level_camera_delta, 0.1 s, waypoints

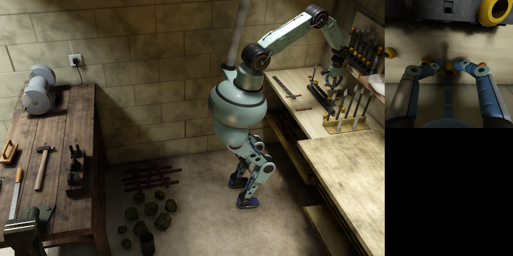R 890 1197 1952, 7 100 5, 27 -6 96, 24, tips 0 -20 146, 17 10 146, -18 10 146. Base. Camera 1963, 0 62 79, 100 0 0

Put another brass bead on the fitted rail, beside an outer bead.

R457446489500487501485t500507497i491495495m509496496 B500501500
